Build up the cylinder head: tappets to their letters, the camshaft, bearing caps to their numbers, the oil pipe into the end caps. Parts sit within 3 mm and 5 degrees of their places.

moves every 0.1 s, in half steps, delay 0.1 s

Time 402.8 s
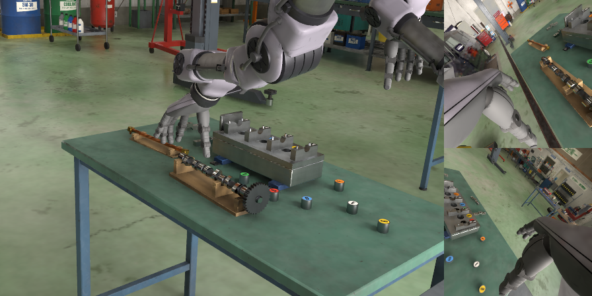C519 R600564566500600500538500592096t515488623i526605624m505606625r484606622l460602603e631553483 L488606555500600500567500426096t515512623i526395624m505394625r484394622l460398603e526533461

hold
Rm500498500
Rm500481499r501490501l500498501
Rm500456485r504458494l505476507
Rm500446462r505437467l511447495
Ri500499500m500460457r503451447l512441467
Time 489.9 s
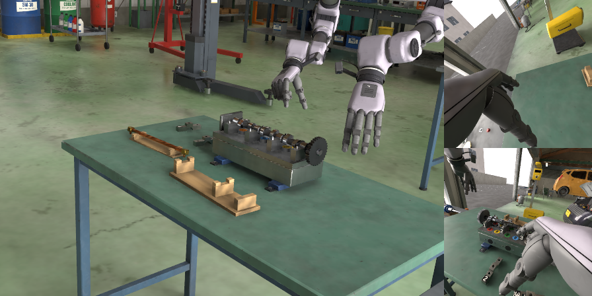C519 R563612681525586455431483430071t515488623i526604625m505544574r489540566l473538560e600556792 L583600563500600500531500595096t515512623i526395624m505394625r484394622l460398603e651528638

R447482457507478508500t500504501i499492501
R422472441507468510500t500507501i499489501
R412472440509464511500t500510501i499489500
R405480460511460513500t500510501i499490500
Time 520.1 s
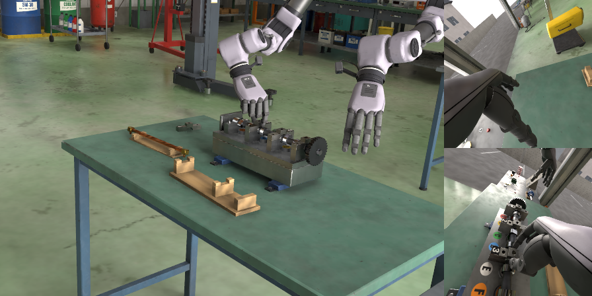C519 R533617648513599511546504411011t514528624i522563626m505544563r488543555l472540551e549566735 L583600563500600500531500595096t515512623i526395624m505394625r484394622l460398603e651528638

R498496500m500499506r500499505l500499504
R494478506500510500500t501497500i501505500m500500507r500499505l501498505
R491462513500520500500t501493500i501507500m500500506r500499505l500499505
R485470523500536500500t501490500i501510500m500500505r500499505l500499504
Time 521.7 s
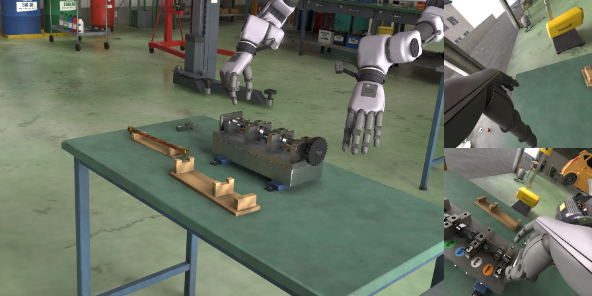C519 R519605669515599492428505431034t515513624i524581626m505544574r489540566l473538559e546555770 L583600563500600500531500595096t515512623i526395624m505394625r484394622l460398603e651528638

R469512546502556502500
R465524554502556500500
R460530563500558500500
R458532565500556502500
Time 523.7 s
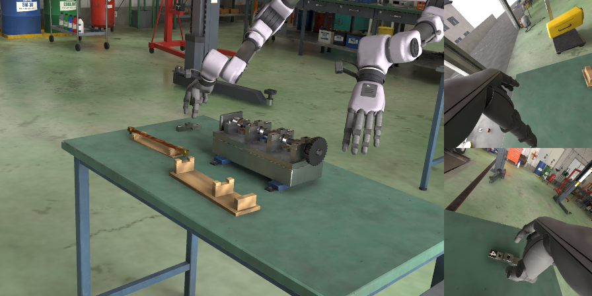C519 R480637728489599492467504594034t515513624i524581626m505544574r489540566l473538559e544556765 L583600563500600500531500595096t515512623i526395624m505394625r484394622l460398603e651528638

hold
hold
hold
R502518500t500503500i500498500
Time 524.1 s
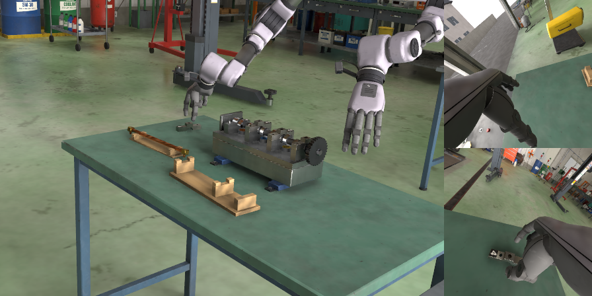C519 R480639728488599493469503595034t515513624i524581626m505544574r489540566l473538559e546559762 L583600563500600500531500595096t515512623i526395624m505394625r484394622l460398603e651528638

R500534500t500506500i500495500
R502532500t500509500i499492500
R500522500t500511500i499490500
R498512500t500510500i499489500
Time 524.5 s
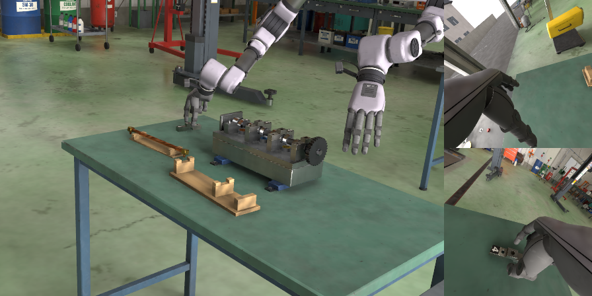C519 R480644728489599493469503595024t515520624i523574626m505544574r489540566l473538559e548561759 L583600563500600500531500595096t515512623i526395624m505394625r484394622l460398603e651528638

R500506500t500509500i499489500
R500502500t500509500i499489500
Rt500509500i500494500
Rt500502500i500495499
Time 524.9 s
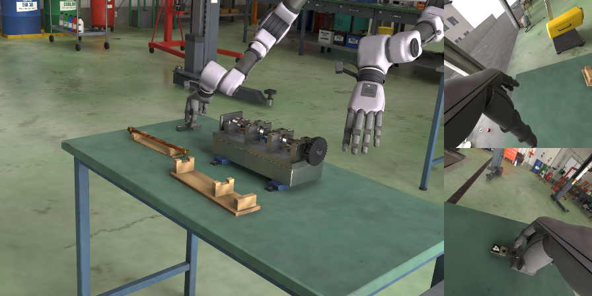C519 R480646728489599493469503595006t515531624i522561626m505544574r489540566l473538559e549562757 L583600563500600500531500595096t515512623i526395624m505394625r484394622l460398603e651528638

Ri500494498
R500494500t501506497i499489496m500500498r500500498l500500498
R500468498500492502500t502513496i499486495m500500497r500500497
R504440494500480502500t502514495m500500497r500500497l500500497
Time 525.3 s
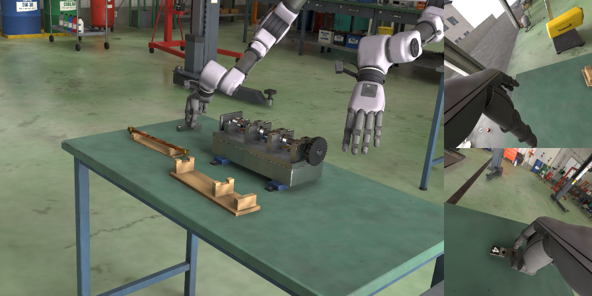C519 R480644727488599493468503595005t514531624i521558625m505544573r489540565l473538558e548562757 L583600563500600500531500595096t515512623i526395624m505394625r484394622l460398603e651528638

R515432477500462500500t503514496i499487495m500500497r500500497
R527438454500448498500t503514496m500500497r500500497l500500498
R536442440500442498500i499486495m500500497r500500497l500500498
R540444437500442500500
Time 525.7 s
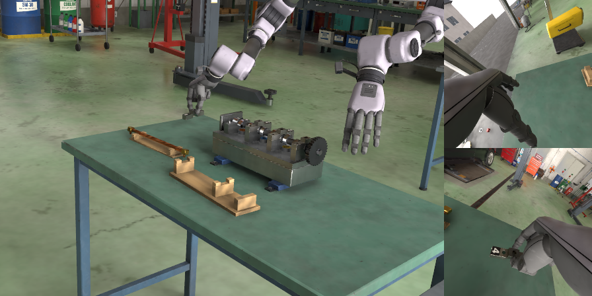C519 R484630720491599490440503580004t514532624i521558625m505544569r489540561l473538555e546555769 L583600563500600500531500595096t515512623i526395624m505394625r484394622l460398603e651528638

R538444437498442500500m500500497r500501497l500501498
R538444437498442498500
R538442435500442500500m500500497r500501498l500501498
R538442435500442500500
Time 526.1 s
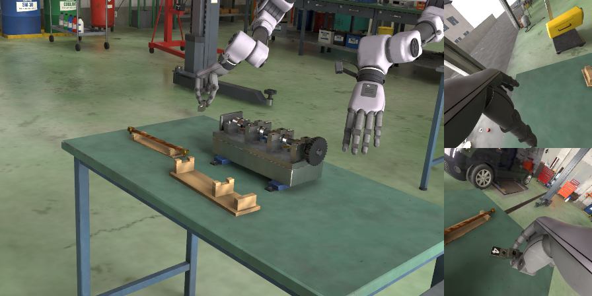C519 R493618706496599487412503547004t514532624i521558626m505544566r488541558l473539553e545551776 L583600563500600500531500595096t515512623i526395624m505394625r484394622l460398603e651528638

R540444435500442498500m500501498r500501499l500501498
R536444438500442498500
R538442435498442500500
R538444433498442500500
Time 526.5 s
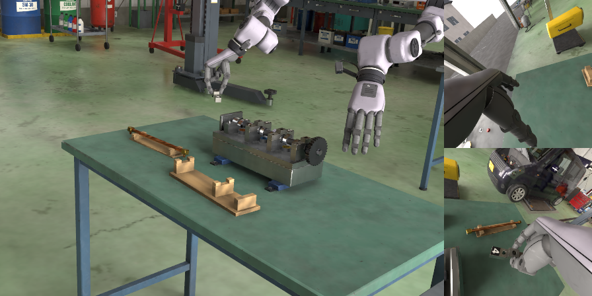C519 R501605692502599487400503504005t514532624i521558626m505545563r488542557l472540551e540545778 L583600563500600500531500595096t515512623i526395624m505394625r484394622l460398603e651528638

R540444433500442498500
R538442435500442498500
R538442433498440500500
R536446436500442500500
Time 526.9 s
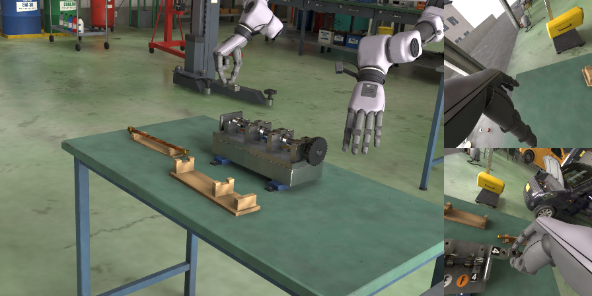C519 R510592678508599489408503461005t514532624i521558626m505545563r488542556l472540551e530535776 L583600563500600500531500595096t515512623i526395624m505394625r484394622l460398603e651528638

R536456440500442498500
R531468448500442498500
R518494465500442498500
R509520481498444498500
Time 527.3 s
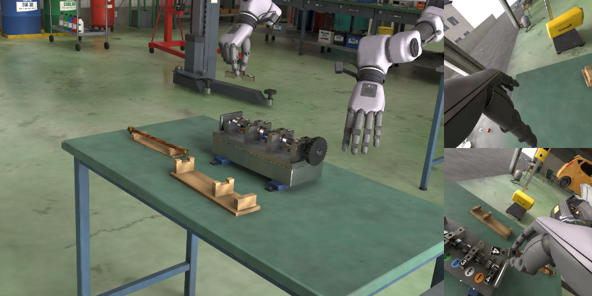C519 R517584666512599494434503425005t514532624i521558626m505545563r488542556l472540551e520522770 L583600563500600500531500595096t515512623i526395624m505394625r484394622l460398603e651528638

R501538492498444500500
R498546496500444500500t505514496m500500499r500501499l500501500
R502550496500442498500
R496548498500442500500
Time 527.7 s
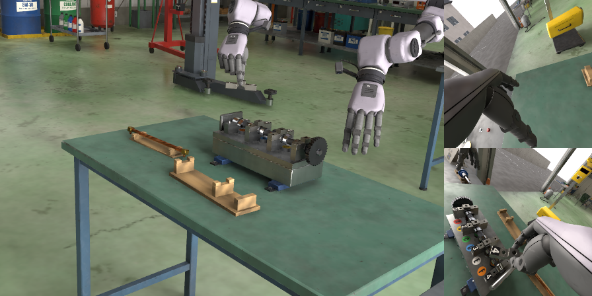C519 R518592665514599500472504404005t515532624i521558626m505545563r488543556l472540551e521525769 L583600563500600500531500595096t515512623i526395624m505394625r484394622l460398603e651528638

R498548500500442502500
R500548500500440502500
R500544498500444500500
R500540498500448500500
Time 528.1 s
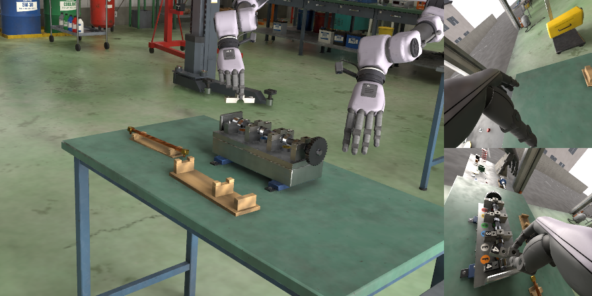C519 R518603664513599505515503401005t516532624i521559626m505545562r488543556l472541551e526538764 L583600563500600500531500595096t515512623i526395624m505394625r484394622l460398603e651528638

R502536500500456500500t502514496
R502530500500464500500
R500528500500474500500
R500528500500484500500
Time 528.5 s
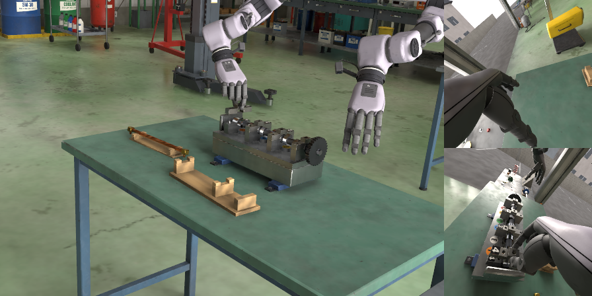C519 R518610664511599509544503410005t515532624i521559626m505545562r488543556l472541551e531548755 L583600563500600500531500595096t515512623i526395624m505394625r484394622l460398603e651528638

R500520500500492502500
hold
hold
hold
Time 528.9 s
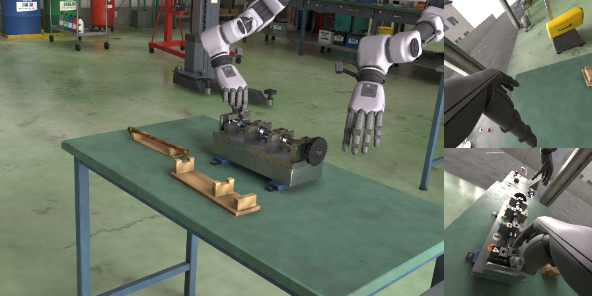C519 R518614664510599509549503413005t515532624i521559626m505545562r488543556l472541551e533552752 L583600563500600500531500595096t515512623i526395624m505394625r484394622l460398603e651528638

hold
R498502500500502496500
R498504500500504494500
R498506500
R500508500
